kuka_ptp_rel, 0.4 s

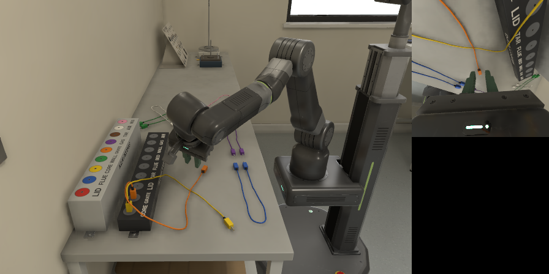R joints -47 45 52 -18 105 -16, 524 314 101, -2 -47 -88, 89 -42 20, 22. Torso joints 253. Base. Camera 494 1053 567, -1 -89 -46, -100 1 0

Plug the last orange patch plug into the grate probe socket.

PTP_REL {A1 -0.40, A2 2.33, A3 2.54, A4 -3.54, A5 5.48, A6 -11.74}
